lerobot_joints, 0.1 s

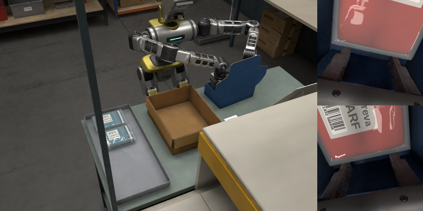R joints 102 -13 -111 67 112 -73 -22, 421 131 51, 0 2 -100, 99 11 0, 61. L joints 89 69 -92 111 89 -86 -42, 403 313 52, 0 -2 -100, -99 -11 0, 60. Torso joints 326. Base. Camera 1590 -729 1200, -69 29 -66, 39 92 0
{"right_j1.pos": 102.4, "right_j2.pos": -13.2, "right_j3.pos": -111.1, "right_j4.pos": 66.8, "right_j5.pos": 111.8, "right_j6.pos": -72.7, "right_j7.pos": -21.6, "right_grip.pos": 55, "left_j1.pos": 88.6, "left_j2.pos": 69.3, "left_j3.pos": -92.0, "left_j4.pos": 111.0, "left_j5.pos": 89.0, "left_j6.pos": -86.3, "left_j7.pos": -41.9, "left_grip.pos": 54, "t1.pos": 326.3, "forward.pos": 0.0, "left.pos": 0.0, "turn_left.pos": 0.0}

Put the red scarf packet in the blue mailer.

{"right_j1.pos": 102.2, "right_j2.pos": -13.1, "right_j3.pos": -111.3, "right_j4.pos": 67.5, "right_j5.pos": 111.3, "right_j6.pos": -71.8, "right_j7.pos": -20.6, "right_grip.pos": 55, "left_j1.pos": 88.2, "left_j2.pos": 69.3, "left_j3.pos": -92.1, "left_j4.pos": 111.4, "left_j5.pos": 88.7, "left_j6.pos": -85.9, "left_j7.pos": -42.0, "left_grip.pos": 54, "t1.pos": 326.3, "forward.pos": -0.1, "left.pos": 0.0, "turn_left.pos": 0.0}
